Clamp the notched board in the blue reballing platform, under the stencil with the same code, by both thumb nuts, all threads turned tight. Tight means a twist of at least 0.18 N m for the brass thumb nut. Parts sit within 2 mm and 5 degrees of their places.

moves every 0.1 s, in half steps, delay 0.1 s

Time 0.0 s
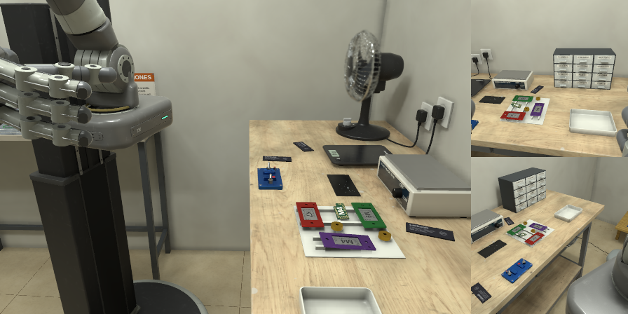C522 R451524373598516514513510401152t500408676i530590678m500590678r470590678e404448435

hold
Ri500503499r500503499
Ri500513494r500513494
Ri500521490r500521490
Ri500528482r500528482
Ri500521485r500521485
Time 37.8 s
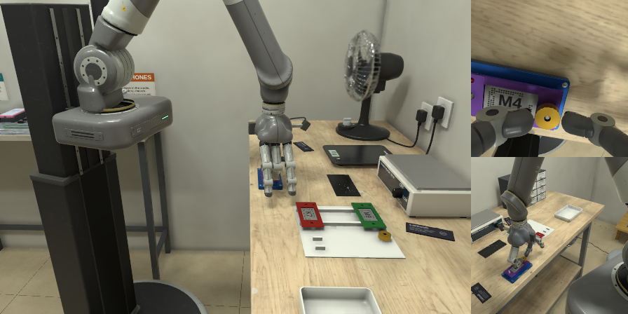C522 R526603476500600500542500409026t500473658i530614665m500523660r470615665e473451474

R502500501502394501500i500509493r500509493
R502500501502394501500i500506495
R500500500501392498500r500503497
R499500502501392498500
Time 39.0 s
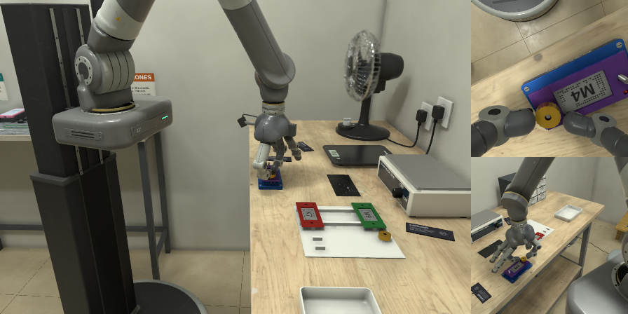C522 R526603477500600500533500594025t500474658i530624657m500523660r470624657e471456450

R498500499500392500500
R499500502500394500500
R498500499500396500500
R498502499500398500500
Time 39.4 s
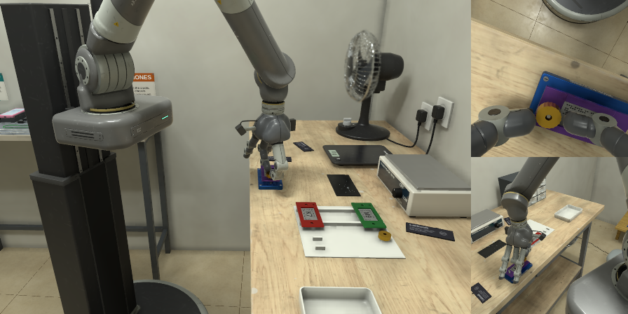C522 R526602476500600500453500588025t500474658i530624657m500523660r470624657e470459443

R498500499500398500500e496518463
R500500500500398500500t500503500m500498500
R500500500500398500500t500505500m500495500e497528453
R500502500500398500500e494552425
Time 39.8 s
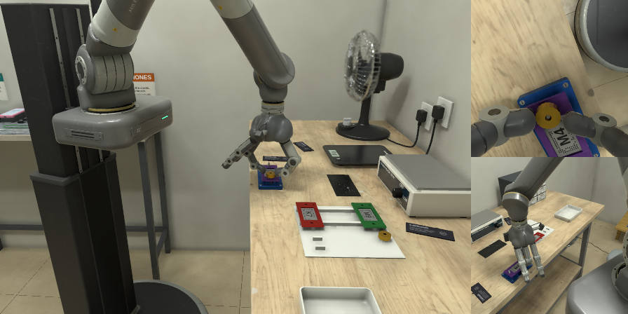C522 R526603476500600500404500529024t500475658i530624657m500523660r470624657e470464434

R500500497500430500500t500504500m500495500e494548435
R498500499502472501500t500499500m500499500
R499502502t500500499i500497502m500498499r500497502
R499502502500502500500i500493506r500493506
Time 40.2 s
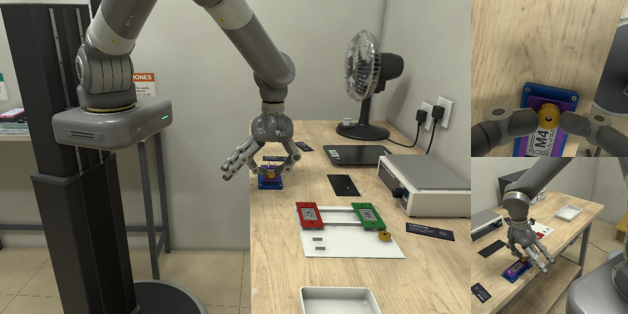C522 R526602476500600500401500487018t500477658i530624657m500519660r470624657e469471426

Rt500502499i500493506m500497499r500493506
Ri500494505r500494505
R499502502500532500500i500493505r500493505e503474534
R499502502500578500500e508442579
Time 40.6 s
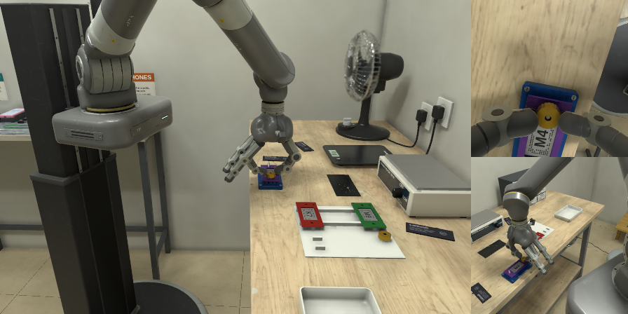C522 R526603476500600500400500491018t500477658i530617663m500518660r470617663e469468429

R499500502500602500500i500495504r500495503e508446582
R502500501500606500500r500497502
R500500500500604500500
R500502500499604502500
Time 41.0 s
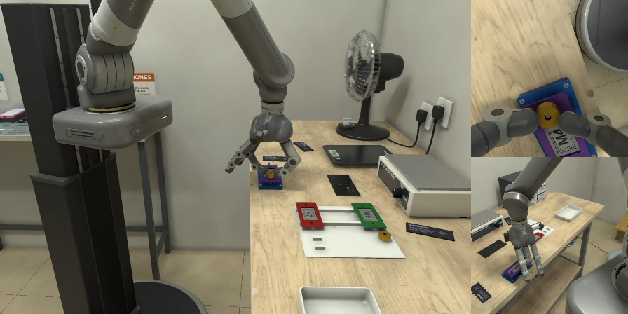C522 R526602476500600500421500561018t500477658i530612667m500519660r470611667e470459442

R502502501499604502500i500500499
R503502500500606500500
R503502500500608500500
R503502500500608500500i500499500
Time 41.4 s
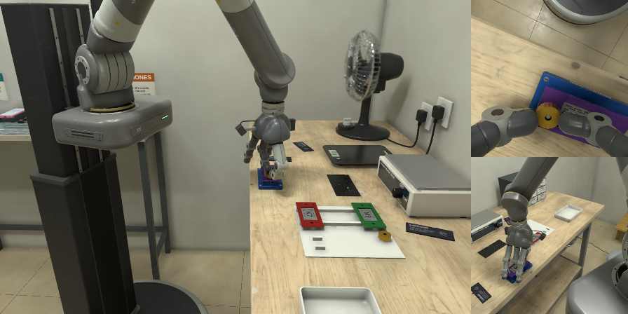C522 R526602476500600500490500599018t500477658i530611667m500519660r470611667e471456450

R503502500500608500500
R501502498500608500500
R501502498500608500500
R501502498500606500500
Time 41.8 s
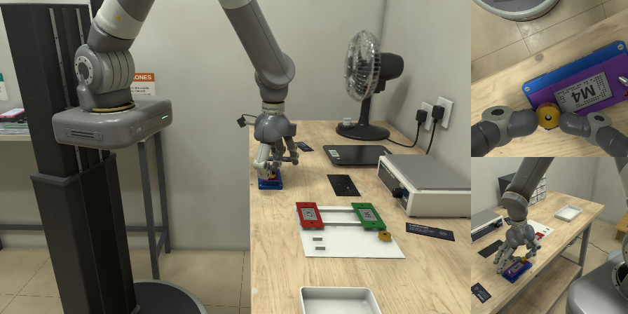C522 R526603476500600500566500575018t500477658i530610668m500519660r470611667e472453458

R503502497500608500500
R503502497499608502500
R500502497499608502500e503496531
R500502497500608500500
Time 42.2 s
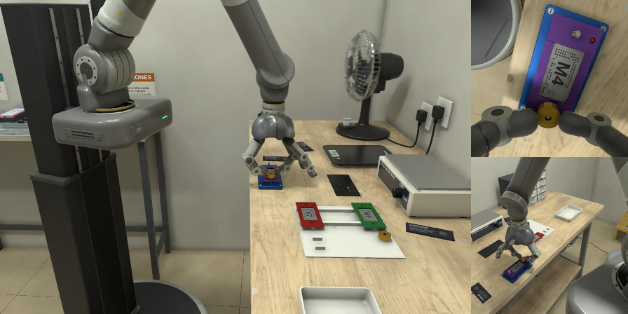C522 R527603476500600500600500502018t500477658i530610668m500519660r470611667e472452466

R500502497500608500500
R500502497500606500500
R500502497500606500500
R498502499500608500500
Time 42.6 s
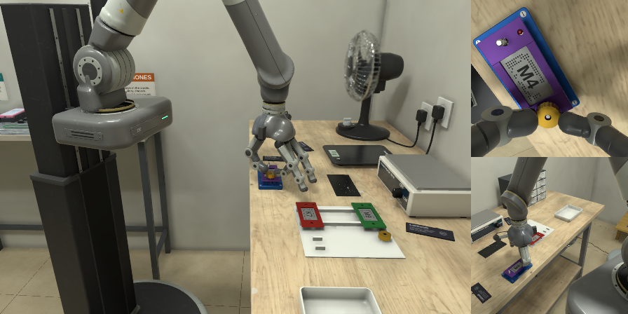C522 R527603476500600501569500428018t500477658i530610668m500518660r470611667e473451473

R498502499499608502500
R498502499499608502500
R498502499499608502500
R498502499498608499500
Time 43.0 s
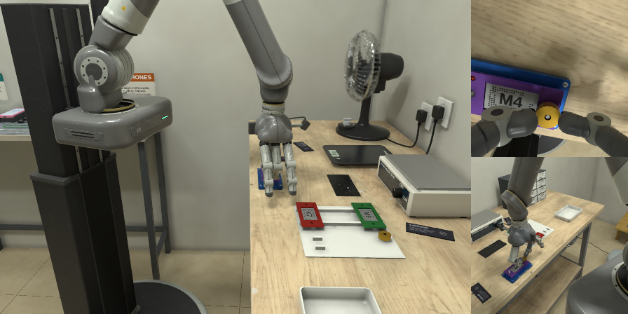C522 R526603476500600501493501400018t500477658i530610668m500518660r470611667e473451481

R498502499498608499500e502502533
R500502500499608502500
R500502500499582502500
R500502500500538500500
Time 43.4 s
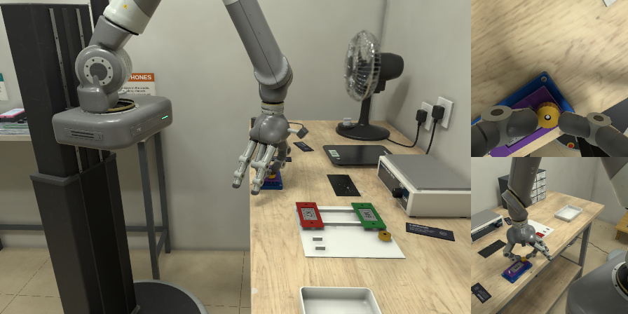C522 R526603476500600500423500436018t500477658i530610668m500518660r470611667e473451489

hold
hold
Rt500502499m500498499
R500502500500488500500t500501500m500499500
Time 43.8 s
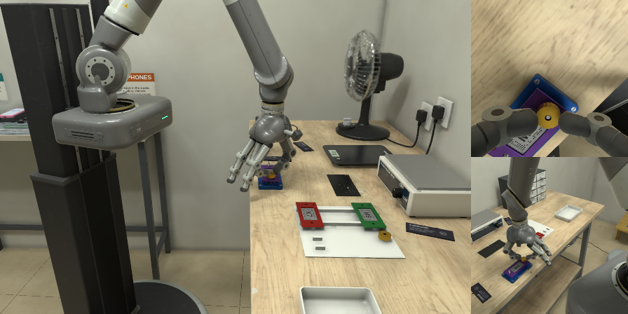C522 R526603476500600500418500443018t500477658i530610668m500519660r470611667e473451489

R500502500500448500500t500499500m500501500
R500502500500410500500t500497500m500502500
R501500498500394500500t500496500m500504500
R501500498500392500500m500503500
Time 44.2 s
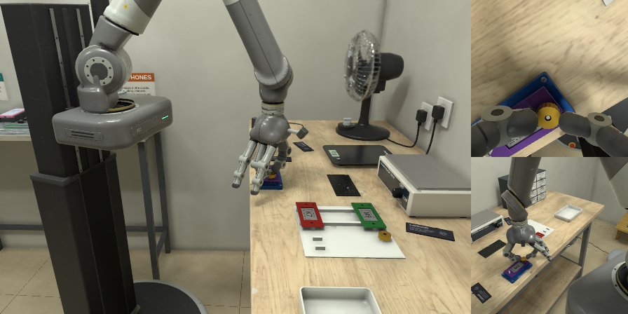C522 R526603476500600500452500412020t500476658i530610668m500520660r470611667e473451484

R500500500500392500500t500499500i500503498m500503500r500502498
R500500500502392501500i500508495r500508494
R500500500502392501500i500509494r500511492
R503500500500392500500i500509494r500509494e499502457
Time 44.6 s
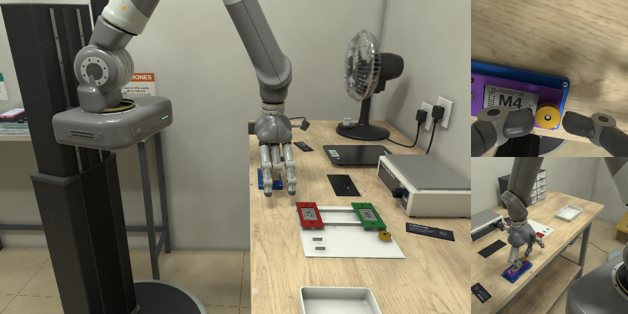C522 R526603476500600500532500405026t500474658i530614665m500523660r470615664e473451476

R502500501500394500500i500508494r500507495
R500500500500394500500i500506495
R500500500502394501500r500502498
R499500502502392501500
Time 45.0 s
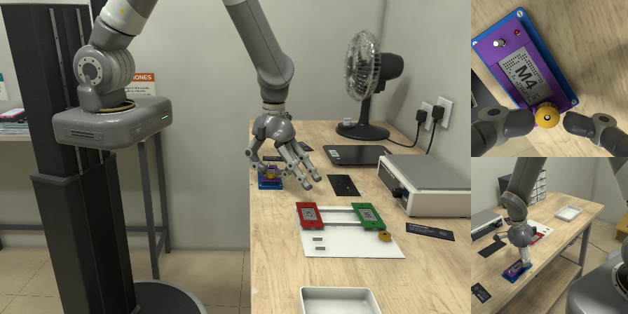C522 R527603476500600500591500460026t500474658i530623658m500523660r470624658e473452468

R500500500501392498500i500501499
R499500502500394500500r500503497
R499500502500394500500
R500500503502394501500
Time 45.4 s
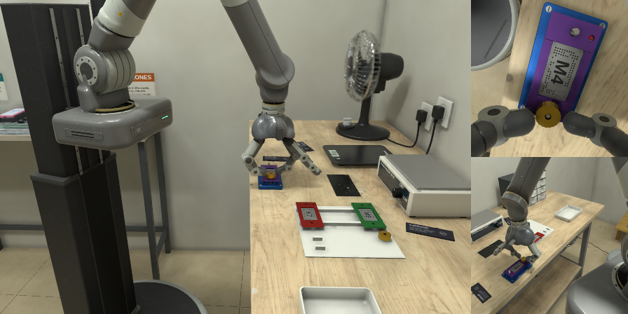C522 R527603476500600500592500540026t500474658i530624657m500523660r470622659e472453460

R500500500502392501500
R498500499500392500500
R499500502500394500500
R499500502500394500500
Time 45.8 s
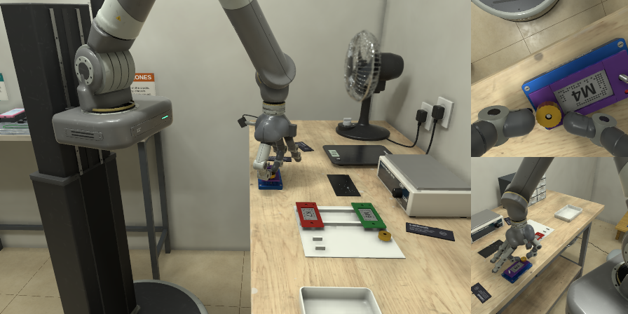C522 R526603476500600500533500595026t500474658i530624657m500523660r470622659e471455452

R498500499501392498500e496516458
R498500499500394500500
R498500499500396500500
R500500500500396500500
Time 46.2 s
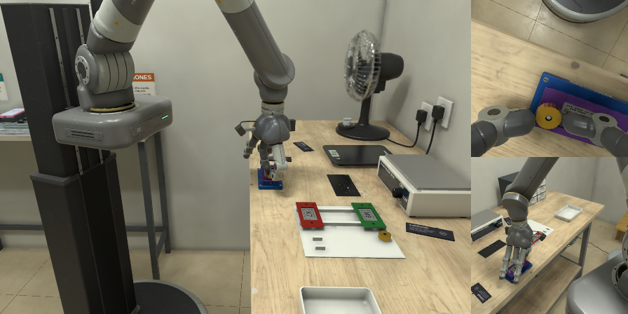C522 R526603476500600500453500589026t500474658i530624657m500523660r470622659e471459444

R498500499500398500500
R498500499500398500500t500503500m500498500r500502498
R498502499500398500500t500505500m500495500e496524461
R500502500500400500500t500505500e495546434
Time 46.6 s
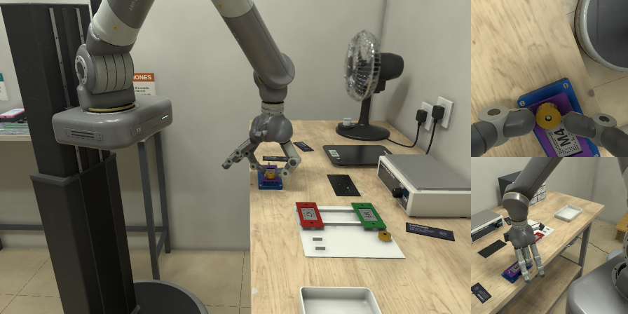C522 R526603476500600500404500529024t500475658i530624657m500523660r470622659e470463437

R501500498500430500500t500504500m500495500r500503497e494544438
R498500499500472500500t500499500m500499500
Rt500500499i500498502m500498499r500502498
Ri500494505r500499500
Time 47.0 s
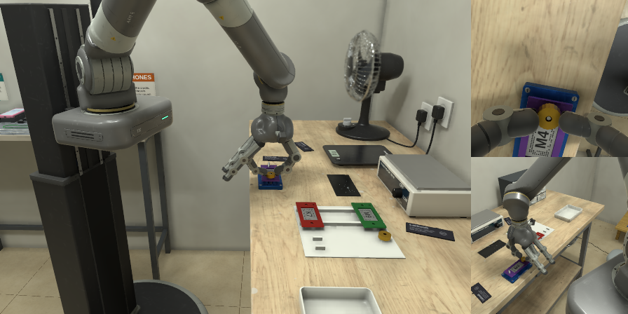C522 R526603476500600500401500487018t500477658i530624657m500519660r470621660e469468429

Rt500502499i500493506m500497499r500498502
R500500500502532501500i500492506r500498501e504478529
R500500500500574500500i500492506e506456562
R502500501500598500500i500493505r500501499
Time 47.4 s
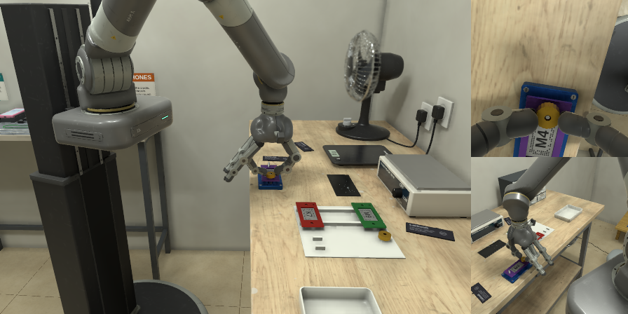C522 R526603476500600500400500505018t500477658i530617663m500518660r470616665e470463435

R502500501500604500500r500502498
R501500498500604500500
R500502500500604500500
R502502501500604500500
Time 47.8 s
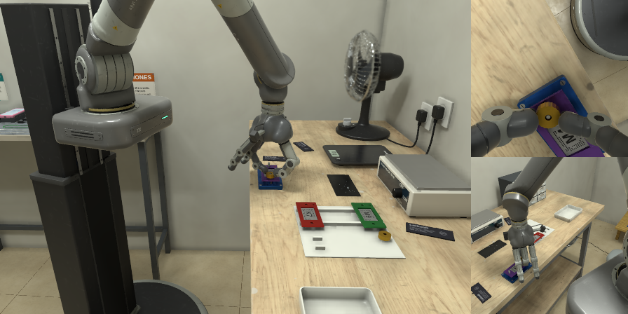C522 R526603476500600500433500574018t500477658i530611667m500519660r470612668e470459443

R502502501500606500500
R503502500499606502500
R503502500499606502500
R503502500500608500500
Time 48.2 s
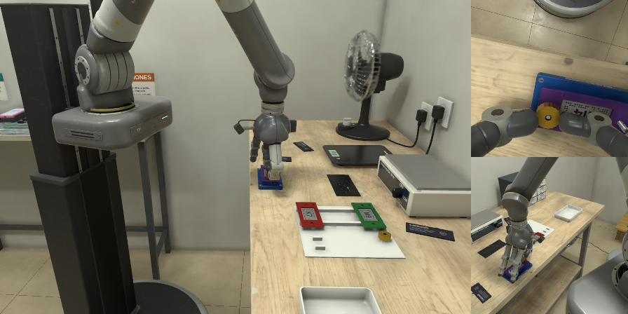C522 R526603476500600500508500600018t500477658i530611667m500519660r470611668e471456451

R501502498500608500500
R501502498500608500500
R501502498500608500500
R501502498500608500500
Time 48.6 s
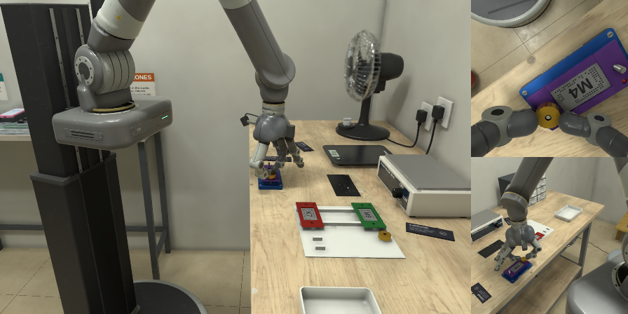C522 R527603476500600500585500553018t500477658i530611667m500519660r470611668e472453459

R503502497500608500500
R500502497500608500500
R500502497500608500500
R500502497499608502500
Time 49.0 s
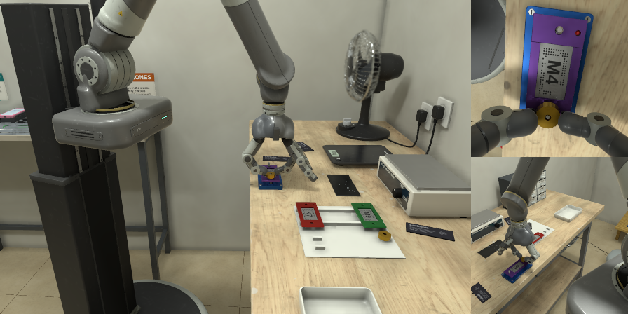C522 R527603476500600500599500483018t500477658i530611667m500518660r470611668e472452467

R500502497499608502500
R498502499500608500500
R498502499500608500500e500498528
R498502499500608500500
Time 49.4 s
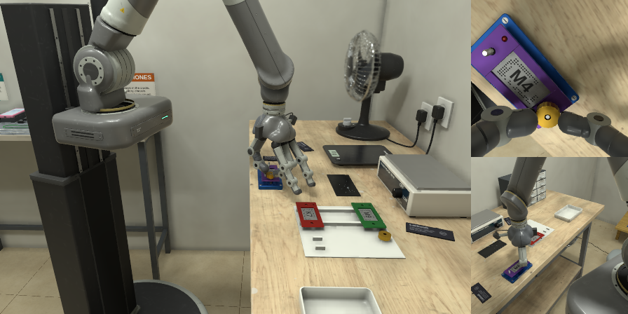C522 R527603476500600501554501416018t500477658i530611667m500518660r470611668e473451475

R498502499500608500500
R498502499499608502500
R500502500499606502500
R500502500497606500500
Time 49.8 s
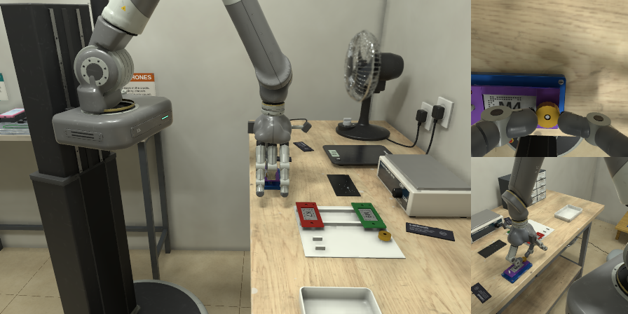C522 R526603476500600501475501403018t500477658i530611667m500518660r470611668e473451483

R499502502497608500500
R499502502500588500500
R499502502500544500500e502500507
hold
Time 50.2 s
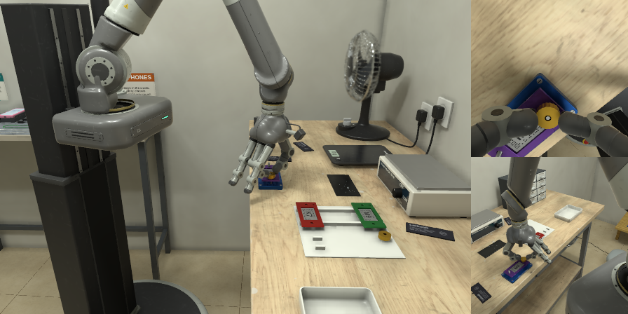C522 R526603476500600500418500443018t500477658i530611667m500519660r470611668e473451489

hold
hold
R500502500500496500500t500501499m500498499r500503498
R500502500500486500500t500501500m500499500r500501500
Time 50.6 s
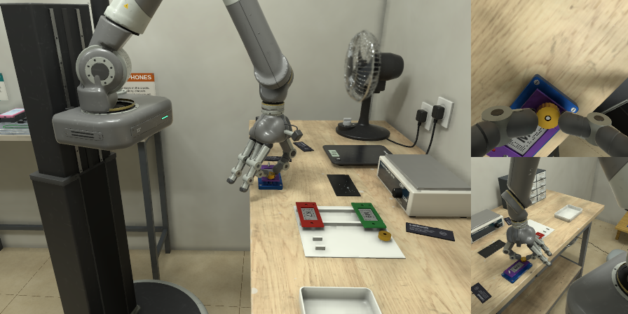C522 R526603476500600500418500443018t500477658i530611667m500519660r470611668e474451488

R500502500500450500500t500498500m500501500
R500502500500412500500t500497500m500503500
R501502498502394501500t500496500r500499501
R501500498502390501500t500498500i500501499m500504500r500501500
